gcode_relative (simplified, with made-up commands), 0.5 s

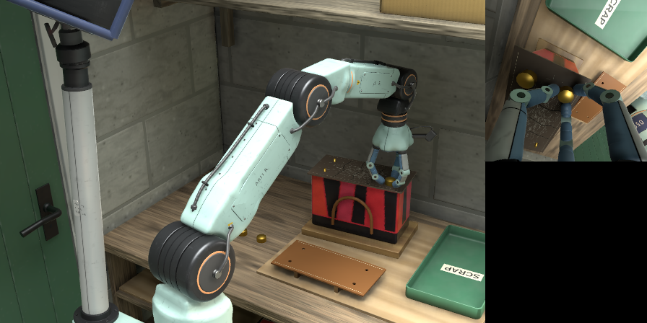R 622 -106 203, -1 0 -100, -100 -1 1, 27, tips 0 -21 146, 18 11 146, -19 11 145. Base. Camera -788 -693 990, 73 53 -44, 57 -82 -5

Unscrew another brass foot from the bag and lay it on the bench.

G91 G1 X0.0 Y0.1 Z0.6 A0.3 B-0.4 C33.3 S18.3
M100 (thumb) 0.0 2.7 -1.6
M100 (index) -4.9 -2.8 -2.7
M100 (middle) 4.2 -3.2 -2.7
